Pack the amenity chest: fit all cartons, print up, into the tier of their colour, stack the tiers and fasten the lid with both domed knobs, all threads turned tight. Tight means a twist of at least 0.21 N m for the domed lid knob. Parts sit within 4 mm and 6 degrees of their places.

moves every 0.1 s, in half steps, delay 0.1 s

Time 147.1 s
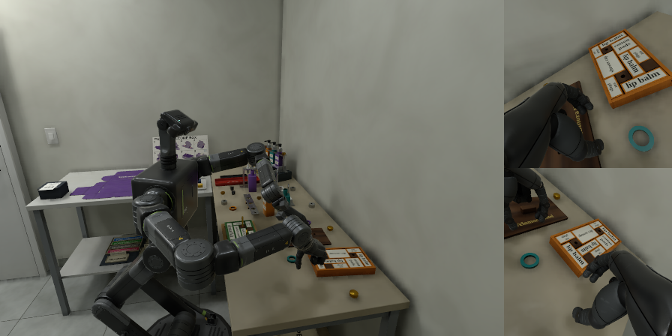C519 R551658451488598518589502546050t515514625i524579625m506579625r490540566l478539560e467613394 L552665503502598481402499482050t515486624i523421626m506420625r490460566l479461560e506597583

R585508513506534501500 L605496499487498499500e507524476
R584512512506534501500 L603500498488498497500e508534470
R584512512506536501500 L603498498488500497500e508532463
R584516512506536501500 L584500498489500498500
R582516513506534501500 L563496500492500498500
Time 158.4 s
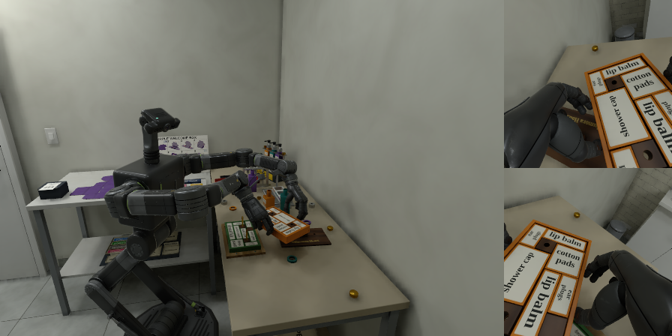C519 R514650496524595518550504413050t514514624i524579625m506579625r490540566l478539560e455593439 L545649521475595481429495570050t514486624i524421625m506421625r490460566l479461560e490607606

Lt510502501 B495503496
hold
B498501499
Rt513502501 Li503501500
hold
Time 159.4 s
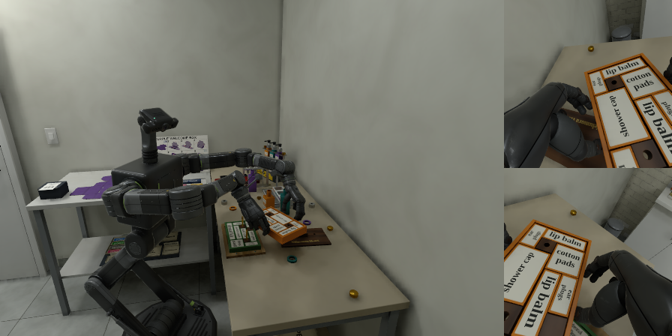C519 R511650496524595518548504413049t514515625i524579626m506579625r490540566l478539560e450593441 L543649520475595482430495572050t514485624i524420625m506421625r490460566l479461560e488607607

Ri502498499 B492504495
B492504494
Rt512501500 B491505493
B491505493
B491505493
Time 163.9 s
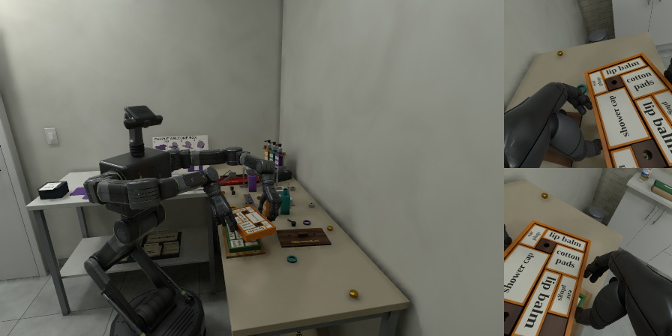C519 R480649502527595513533504406050t514515624i523579626m506579625r490540566l478539560e412593457 L515649521472595486442495582050t514485624i524420625m506421625r490460566l479461560e476607615

hold
hold
Ri503498500
Rt511501501
hold
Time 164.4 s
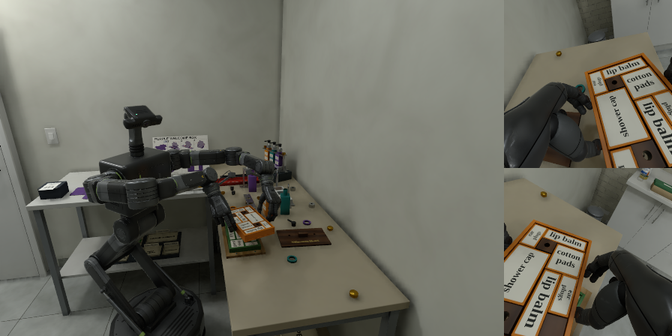C519 R479650502527595514533504406050t514515624i523579625m506579625r490540566l478539560e410593458 L514649520472595486443495582050t514485624i524420625m506421625r490460566l479461560e475607615

hold
Rt511501500
hold
hold
R498492524502506497500 L475498499498512503500t508502501
R486492543502514497500t510501499 L469498510498518503500
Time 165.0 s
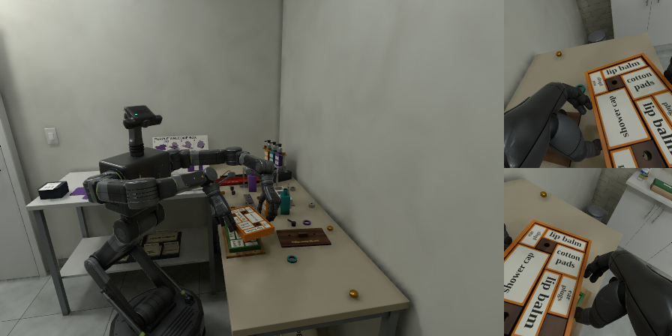C519 R479649502527595514533504406050t514514625i523579625m506579625r490540566l478539560e410593458 L514649520472595486443495582050t514486624i524421625m506421625r490460566l479461560e475607615

R480492558501520498500 L465496517498524503500
R480492558501520498500 L465496517498524503500
R481498556501520498500i503499500 L464502514500526504500
R484504551502520497500 L465508512500526504500
R486510548502520497500e526504550 L466514510500524504500
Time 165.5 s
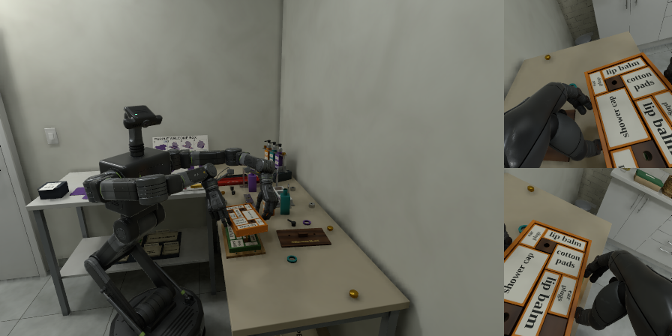C519 R474649512528596510520504402050t514515624i523579625m506579625r490540566l478539560e416594467 L511649525470595490454495589050t514486625i524421625m506421625r490460566l479461560e475609619

R489512542502518497500i504498500e521496547 L467518509500522504500t508502500
R496506527502512497500e512494530 L471512502500516504500
R503498511502506497500
Rt510500501 L479498492
Lt509501500
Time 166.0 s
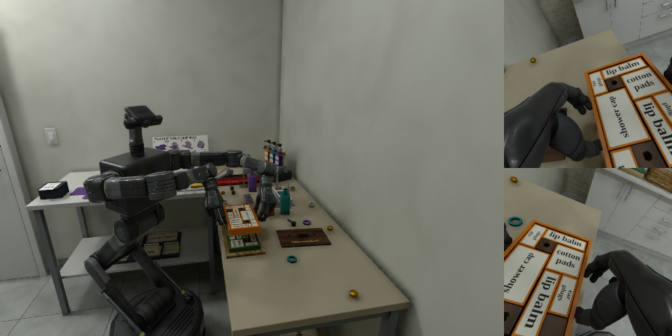C519 R469653522529596506506504400050t514515624i524580625m506579625r490540566l478539560e420594475 L508653529468594494467495594050t514486624i523421625m506421625r490460566l479461560e475612619

hold
hold
R511496502 L482502492
R512500500502502497500 L483504490501506503500i504502500
R512502500 L483504490
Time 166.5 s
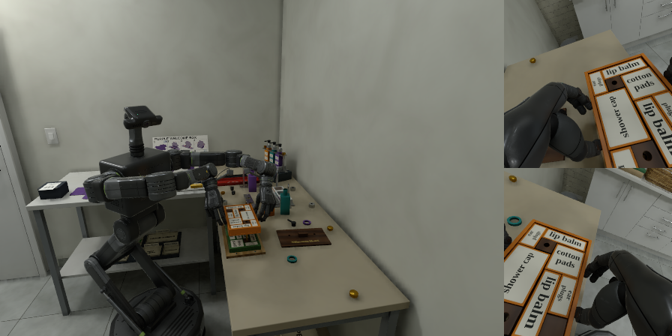C519 R469653521528596506505505400049t514515625i524579625m506579625r490540566l478539560e420594475 L508653529468594494468495594050t514486624i523421625m506421625r490460566l479461560e475612619

R510500499 L480502491
R509500501 L479504492
R509502501 L479506492
R509502501t511499500 L481508493
R509502501 L481508493
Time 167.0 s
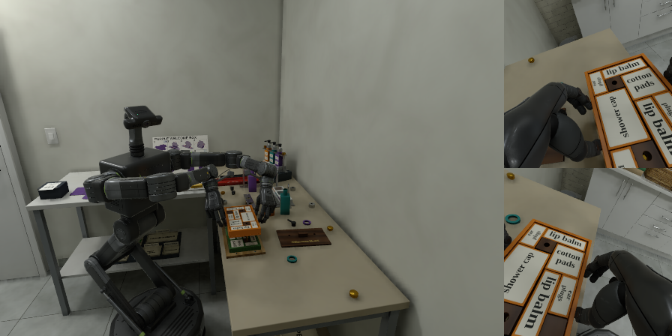C519 R470655521528596506504505400049t514515625i524579625m506579625r490540566l478539560e420595476 L508655528468594495468494595050t514486624i523421625m506421625r490460566l479461560e475613619

R509500501 L479506492
hold
Lt510501500
hold
Rt510499499
R509494501
R509496501 L480500495
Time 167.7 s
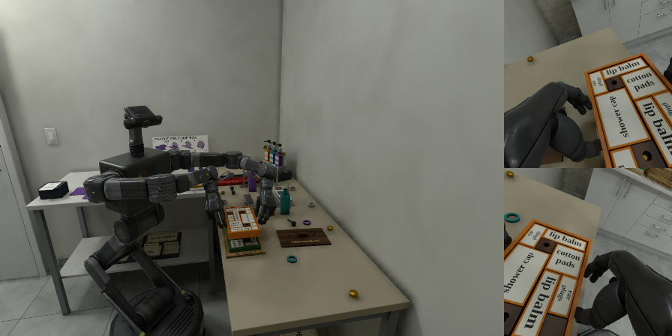C519 R470656521528596506504505400050t514515624i524579625m506579625r490540566l478539560e421596476 L508656528468595495468494595050t514486624i524421625m506421625r490460566l479461560e475614619

R508500502 L480504495
R508504502502498497500t511499501 L480510495500502504500
R509506501 L478510494
R509506501 L479508492t510500501
R509502501 L479504492
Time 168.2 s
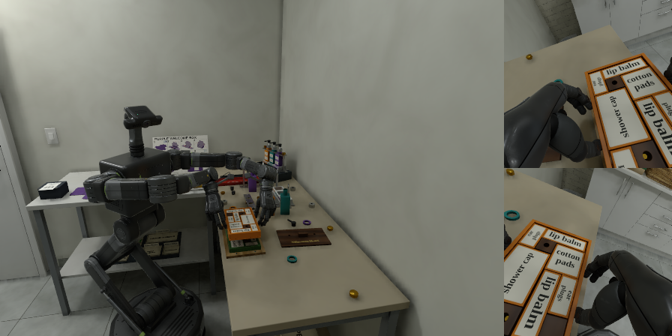C519 R469658521528596506505505400050t514514624i524579625m506579625r490540566l478539560e421597476 L508658529467594495468494594050t514486624i524421625m506421625r490460566l479461560e475615619

L479502492
hold
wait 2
R509508501 L479512492
R509522501 L479526492t510500500
R509532501 L480536491e499514495
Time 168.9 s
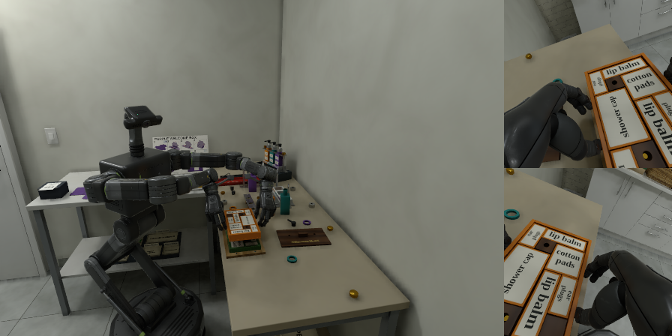C519 R469660521528596506505505400050t514514624i524579625m506579625r490540566l478539560e421598476 L508660529467594495468494595050t514486625i524421625m506421625r490460566l479461560e475615619

R511528502i504499501 L482534492
R511522502 L479526492
R509514501 L479520492501504503500
R509504501 L479508492
Lt510501499
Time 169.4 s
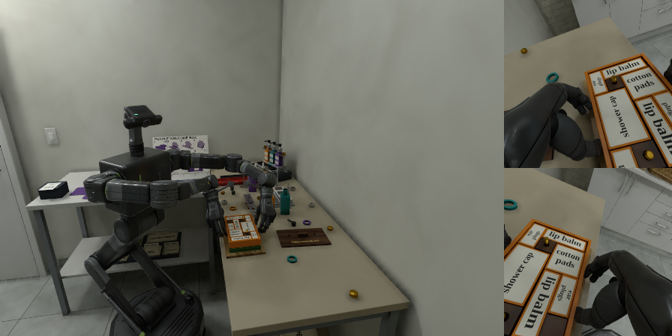C519 R469667521528596506505505400049t514515624i524579626m506579625r490540566l478539560e422603476 L508668529467594495468494595050t514485625i524421625m506421625r490460566l479461560e474618618

Ri503499499
hold
Lt510500500
R504494500t510499500i503499500 L485500494
R497494498 L493500496t510500501
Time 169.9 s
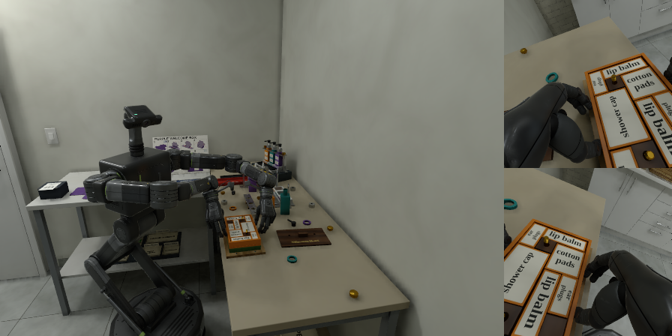C519 R469668521528596507505506400050t514515624i524579625m506579625r490540566l478539560e422603476 L508668529468594495468494595050t514486624i524421625m506421625r490460566l479461560e474618618

R490494497 L499498497
R484494495 L505496499
R484486495 L509488501i502501499
R484474495t503499500i498501500e495482493 L509476501t504499500i498499500
R488460497t502500500i497501500e494470494 L506460501i496498500
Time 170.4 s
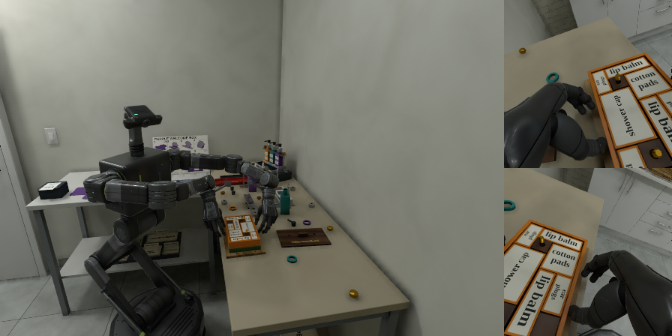C519 R467666521529595507505506400050t523514624i527578625m506579625r490540566l478539560e421603474 L510667529466594496470493595049t523486625i528423625m506421625r490460566l479461560e474619616

R491446499t494500500 L503446499t494500500
R496450500t492501500 L500448500t492500500
R497472498
L497490501
R498498499 L498498499
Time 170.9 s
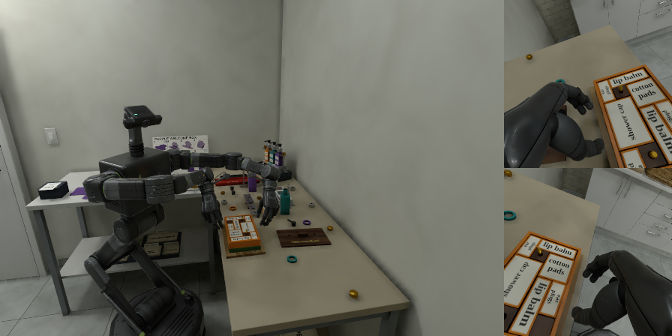C519 R465657521529595507505506400050t516514624i524579625m506579625r490540566l478539560e420596473 L511658529466594496470493595050t516486625i524421625m506421625r490460566l479461560e475615615

hold
R498498496500498500500t499503500i500497500m500497500 L498492499
R497498473500488500500t499508500i500495500m500495500 L496470500
R498498448499478502500t500505500i500495500m500495500 L497446498
R496496428498468503500t500504500i500495500m500495500 L497434498e502466497
